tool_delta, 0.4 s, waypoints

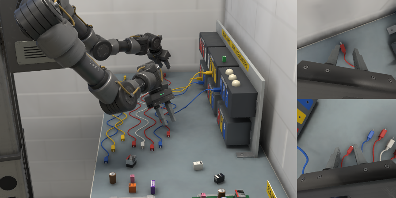R 66 748 1465, 37 84 -40, -74 1 -67, 37. L 71 748 2106, 33 80 50, 83 -1 -55, 37. Base. Camera 813, -1 41 91, 100 2 0

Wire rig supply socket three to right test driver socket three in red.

R498508503494501506500 L504495508505500495500 B500500500
